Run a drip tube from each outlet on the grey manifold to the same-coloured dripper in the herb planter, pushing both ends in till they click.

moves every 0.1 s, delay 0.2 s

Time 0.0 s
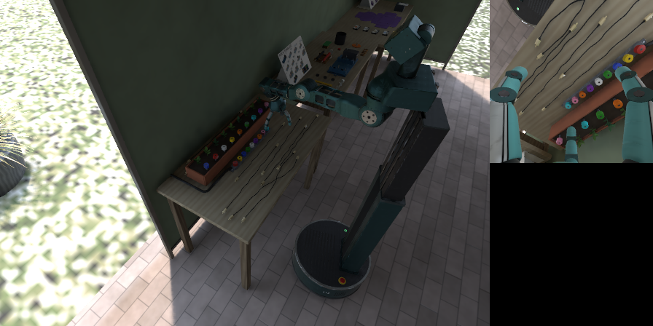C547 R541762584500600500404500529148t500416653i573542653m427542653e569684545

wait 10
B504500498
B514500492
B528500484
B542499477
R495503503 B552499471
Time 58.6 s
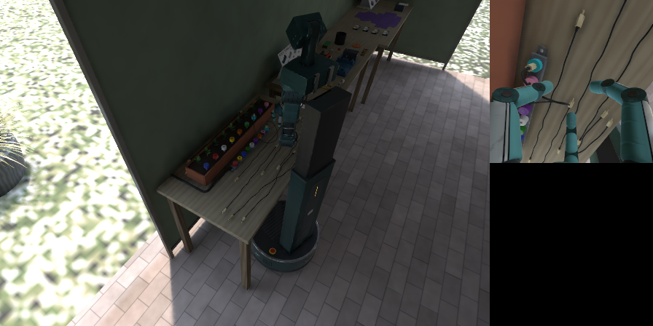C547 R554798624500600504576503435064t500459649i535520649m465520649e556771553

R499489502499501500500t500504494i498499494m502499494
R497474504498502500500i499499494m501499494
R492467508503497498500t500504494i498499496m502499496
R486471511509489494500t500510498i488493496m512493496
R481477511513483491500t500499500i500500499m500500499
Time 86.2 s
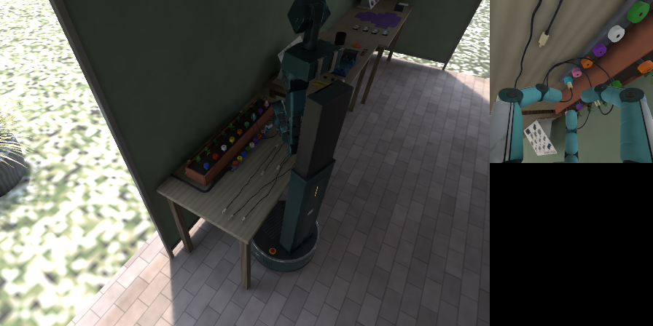C547 R541791605473582551419452534034t500475636i522512637m478513636e560753520

R500524500e500522499
R500521500e500522500
R500517500e500522501
R500509500e500516502
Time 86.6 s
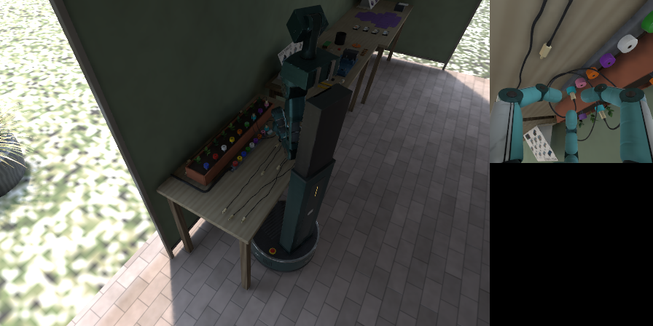C547 R541802605473582551419452534034t500475636i522512637m478513636e560762520

hold
hold
hold
hold
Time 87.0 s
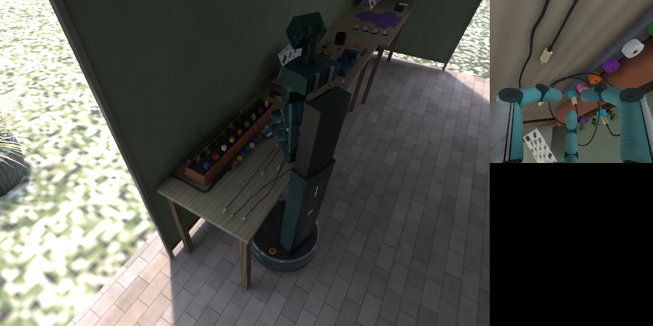C547 R541805605473582551419452534034t500475636i522512637m478513636e560768520

R508492505502501499500
R516483514504502498500
R522481530505504495500
R523485544505505492500
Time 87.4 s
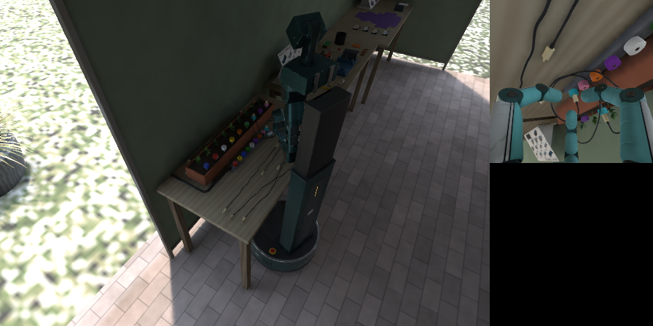C547 R543803606474581553419452534034t500475636i522512637m478513636e559768521

R521493554502504490500
R519500558499502489500
R516506559494501489500
R513511556490500490500
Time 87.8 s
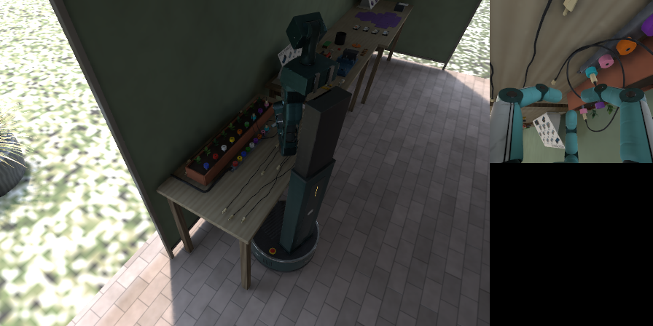C547 R553798625486581557416460536034t500475636i522512637m478513636e555771535

R509515549487500491500
R507518542486499492500
R505519533484499493500
R504519524483500495500
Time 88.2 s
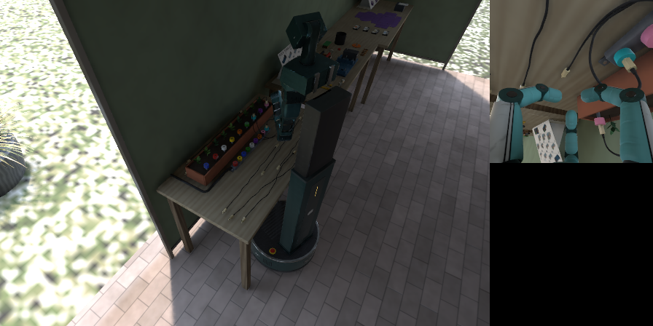C547 R559804647498590544411478541034t500475636i522512637m478513636e551768563

R502518516484500497500
R501516510484500498500
R501512504486500498500
R500508501490501498500
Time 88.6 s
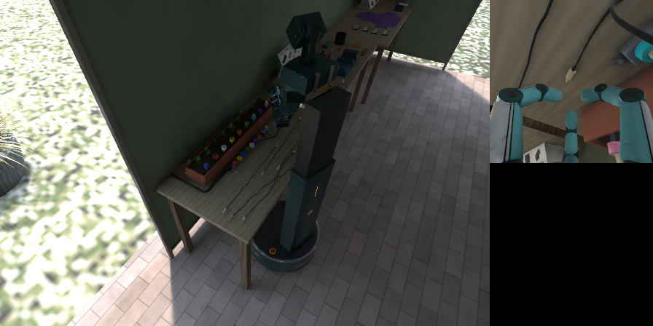C547 R560812656503598522410493543034t500475636i522512637m478513636e549760584

R500504499495500499500
R500501500498500500500
R500500500
hold
